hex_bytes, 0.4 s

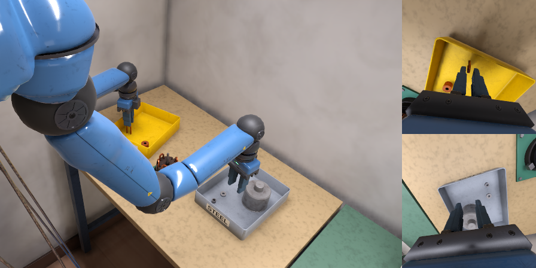R 192 795 744, 0 100 1, -64 0 77, 31. L -203 881 1128, 0 100 0, 25 0 97, 16. Base. Camera 1810, 6 63 77, 99 -10 0

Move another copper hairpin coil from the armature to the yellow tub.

8047FC803800800800ACD5FD61956F800800800D3B800800800
